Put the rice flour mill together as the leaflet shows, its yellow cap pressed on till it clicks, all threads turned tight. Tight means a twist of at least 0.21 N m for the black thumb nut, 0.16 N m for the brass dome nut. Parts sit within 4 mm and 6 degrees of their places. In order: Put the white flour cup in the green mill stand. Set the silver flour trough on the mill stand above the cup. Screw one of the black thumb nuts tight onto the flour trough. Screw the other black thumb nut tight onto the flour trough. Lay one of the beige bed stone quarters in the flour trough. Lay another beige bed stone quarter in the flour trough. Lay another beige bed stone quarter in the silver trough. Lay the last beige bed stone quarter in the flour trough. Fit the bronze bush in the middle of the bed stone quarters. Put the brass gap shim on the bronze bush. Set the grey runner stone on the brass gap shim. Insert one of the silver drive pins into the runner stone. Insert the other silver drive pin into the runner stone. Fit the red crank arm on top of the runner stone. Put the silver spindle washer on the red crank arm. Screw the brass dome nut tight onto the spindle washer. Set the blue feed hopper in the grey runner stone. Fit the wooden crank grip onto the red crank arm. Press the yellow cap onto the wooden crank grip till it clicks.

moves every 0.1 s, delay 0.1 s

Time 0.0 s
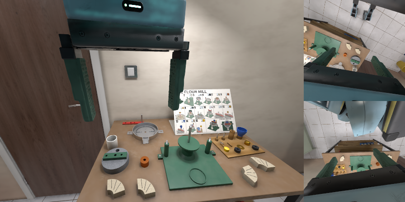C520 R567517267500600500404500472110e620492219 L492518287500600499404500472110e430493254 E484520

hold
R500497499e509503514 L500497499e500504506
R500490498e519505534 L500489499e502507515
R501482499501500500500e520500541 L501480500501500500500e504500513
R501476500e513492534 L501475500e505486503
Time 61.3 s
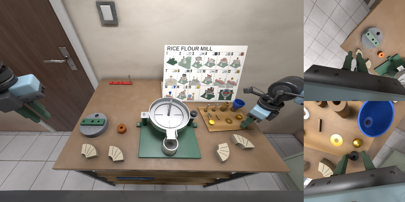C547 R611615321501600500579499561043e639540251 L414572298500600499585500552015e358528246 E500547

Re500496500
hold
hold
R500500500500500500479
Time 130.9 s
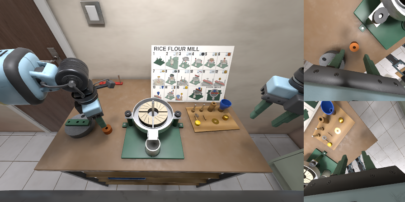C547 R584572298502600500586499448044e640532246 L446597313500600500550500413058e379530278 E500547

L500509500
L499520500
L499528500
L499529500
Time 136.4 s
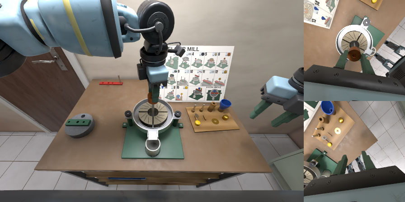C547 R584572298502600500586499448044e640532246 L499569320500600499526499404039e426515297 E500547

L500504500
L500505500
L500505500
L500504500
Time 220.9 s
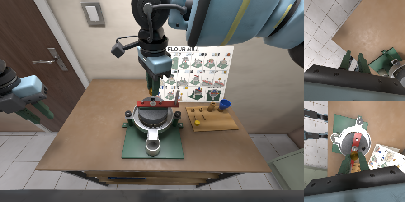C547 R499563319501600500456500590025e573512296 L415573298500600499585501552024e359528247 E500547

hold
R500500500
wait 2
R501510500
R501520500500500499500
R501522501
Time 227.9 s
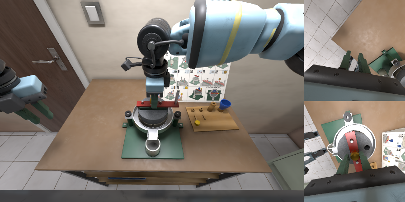C547 R501577319501600501499499600031e574515297 L415573298500600499585501552024e359528247 E500547

hold
R500500504
R499500509
R493500508
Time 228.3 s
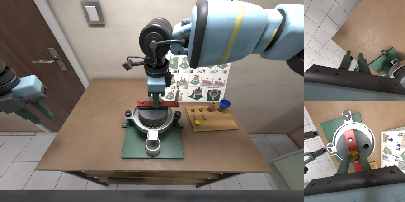C547 R501577320502600501499499600031e575515297 L415573298500600499585501552024e359528247 E500547

R487500505
R483500507
R484500506
R490500498
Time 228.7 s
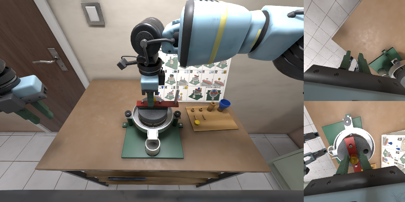C547 R496577321502600499499501600033e570516298 L415572298500600499585501552024e359528247 E500547

R498500489
R506500490
R512499497
R517499499
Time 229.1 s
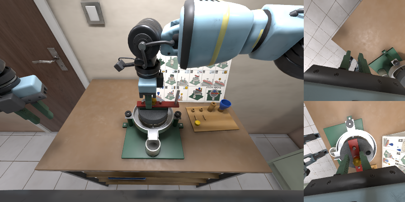C547 R496577318501600501499499600032e570516297 L415573298500600499585501552024e359528246 E500547

R517499499
R511500504
R503500509
R494501508e490498501
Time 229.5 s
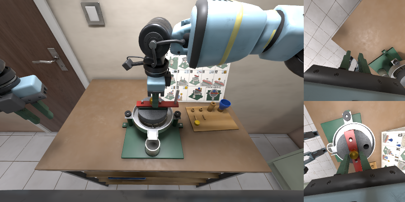C547 R501577320501600501499499600031e575516297 L415572298500600499585501552024e359528247 E500547

R487501505
R484500507
R484500506
R490500498
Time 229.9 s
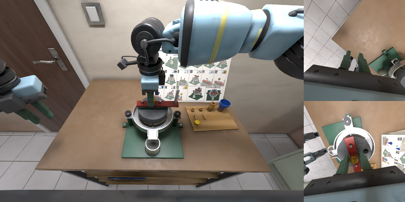C547 R496577321502600499499501600033e570516298 L415572298500600499585501552024e359528247 E500547

R497500489
R506500490
R512499497
R517499500
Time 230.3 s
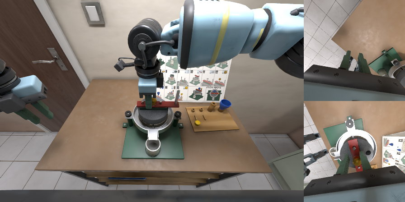C547 R496577318501600501499499600032e570515297 L415573298500600499585501552024e359528246 E500547

R517499499
R511500504
R503500509
R493500508
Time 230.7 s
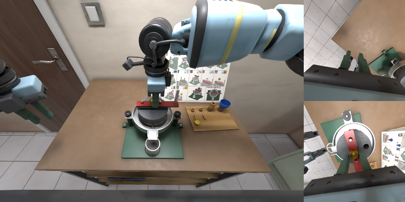C547 R501577320501600501499499600031e575515297 L415572298500600499585501552024e359528247 E500547

R486500505
R484500507
R485501506
R490500498
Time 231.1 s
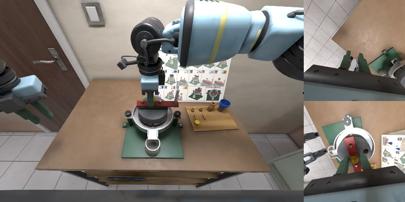C547 R496577321502600499499501600033e570516298 L415572298500600499585501552024e359528247 E500547

R497500489
R506500490
R513500497
R517499500
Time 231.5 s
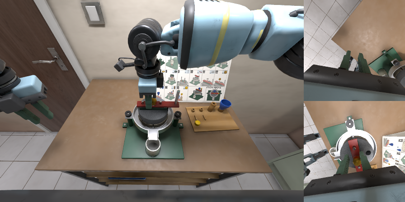C547 R496577318501600501499499600032e570516297 L415573298500600499585501552024e359528246 E500547

R517499498e513497497
R511500498e509496497
R504500498
hold
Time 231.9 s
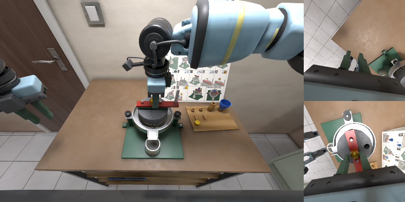C547 R501577319501600501499499600031e575515296 L415572298500600499585501552024e359528247 E500547

hold
R500500504
R499500509
R493500508
R486500505
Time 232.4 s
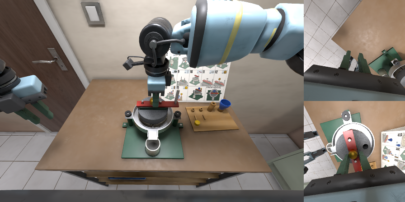C547 R501577320502600500499500600032e575515297 L415573298500600499585501552024e359528247 E500547

R483500507
R484500506
R491500498
R498500489
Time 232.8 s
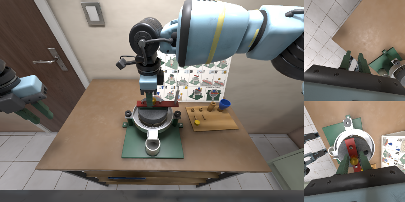C547 R495577321502600500499500600032e569516298 L415572298500600499585501552024e359528247 E500547

R506500490
R512500497
R517500499
R517500499
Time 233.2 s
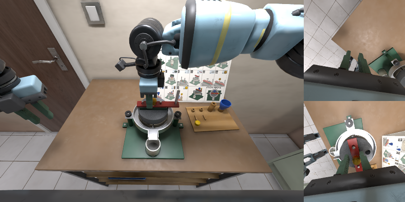C547 R497577319501600501499499600032e572515297 L415573298500600499585501552024e359528246 E500547

R511500504
R504500509
R494500508
R486500505
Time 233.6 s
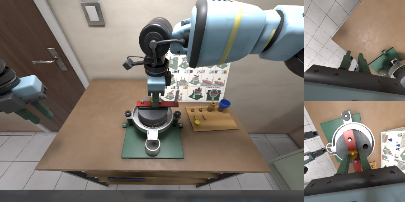C547 R501577321502600500499500600032e575516297 L415572298500600499585501552024e359528247 E500547

R483500506
R484500506
R490500498
R498500489e502495498
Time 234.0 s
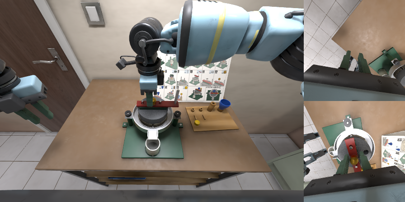C547 R495577321502600499499501600032e569517298 L415572298500600499585501552024e359528247 E500547

R506500490e508494497
R513500497
R517500499
R517500499
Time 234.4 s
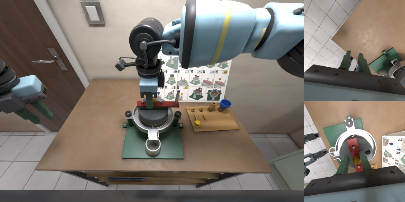C547 R497577318501600501499499600032e572515297 L415572298500600499585501552024e359528246 E500547

R511499504
R504499509
R493500508
R486501505
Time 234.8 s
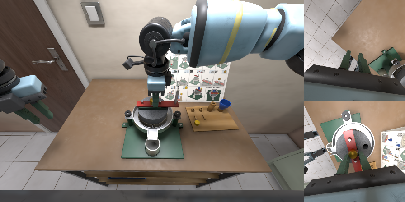C547 R501577320502600500499500600032e575516297 L415572298500600499585501552024e359528247 E500547

R480501506
R482501506
R488500498
R495500490
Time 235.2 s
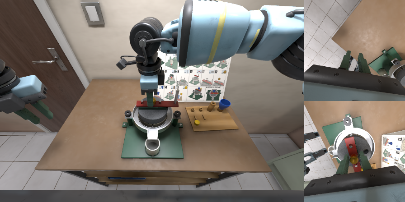C547 R496577321503600499499501600032e569516298 L415572298500600499585501552024e359528247 E500547

R505500491
R512500498500496500500
R513500502500477499500e510503500
R511500504499458500500e507505501
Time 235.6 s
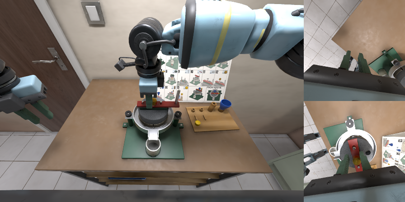C547 R497577318501600501497499600032e572516297 L415573298500600499585501552024e359528246 E500547

R505500504499467500500e504505501
R501501502500487500500
hold
R500500500500500500500
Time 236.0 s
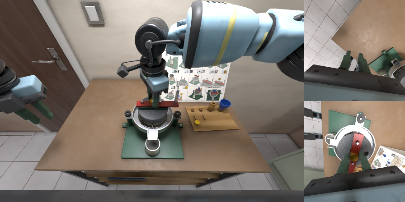C547 R499577320501600500456500590031e573517298 L415572298500600499585501552024e359528246 E500547

hold
R500500500500500500469
R500500500
hold
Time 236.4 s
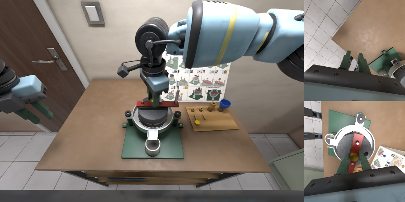C547 R499577320501600501456500590028e573517298 L415572298500600499585501552024e359528247 E500547

hold
R500500501500501500500
R500500501500507500500
R500500501500514500500
R500500501500512500500
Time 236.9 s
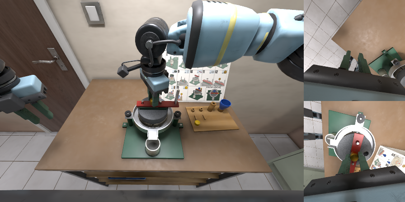C547 R499577320501600500459500591025e573517298 L415572298500600499585501552024e359528247 E500547

R500500501500506500500
hold
hold
R500500501500501500510
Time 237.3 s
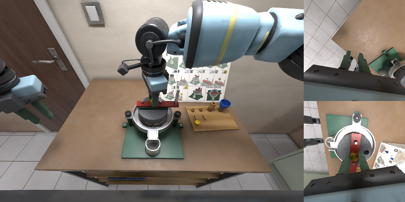C547 R499577320501600500468500595025e573517298 L415572298500600499585501552024e359528247 E500547

R500499501500501500506
hold
hold
hold
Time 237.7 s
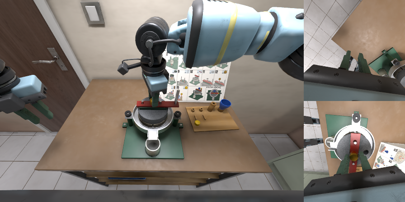C547 R499577320501600500469500595031e573517297 L415572298500600499585501552024e359528246 E500547

hold
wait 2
R500490499
R500478499
R501467500
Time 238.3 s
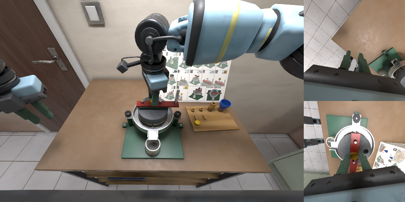C547 R499574320501600500469500595031e573516297 L415572298500600499585501552024e359528246 E500547

R505462501
R513461503
R521466505500501500504
R529478507500508500500e520489491
